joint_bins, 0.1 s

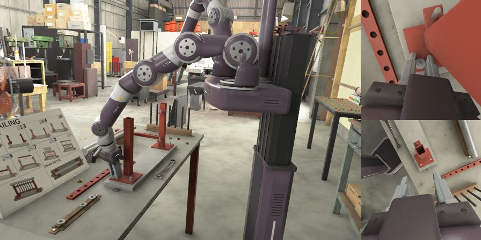R joints 55 19 13 114 27 45 -134, 300 -409 393, 18 29 -94, 85 -53 0, 50. L joints -10 89 22 36 22 44 -136, 489 51 42, -18 -24 -96, -79 62 0, 23. Torso joints 883. Base. Camera 214 1034 527, 3 -97 -24, -100 -4 5

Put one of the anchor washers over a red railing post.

128 128 128 128 128 128 128 137 128 129 127 128 127 129 129 102 128 128 128 128
